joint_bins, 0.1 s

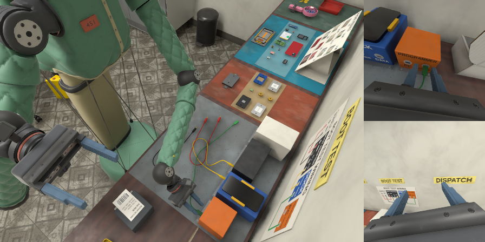R joints 12 42 27 140 -131 68 8, 623 -471 670, 99 15 -8, 16 -98 11, 84. L joints 39 0 -76 81 -15 -73 -104, 755 -287 76, 81 -7 -59, -9 -100 0, 32. Torso joints 891. Base. Camera 827 -511 1058, -30 47 -83, 85 52 -1

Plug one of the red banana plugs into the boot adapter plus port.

128 128 128 128 128 128 128 128 129 134 130 140 131 121 124 75 128 128 128 128
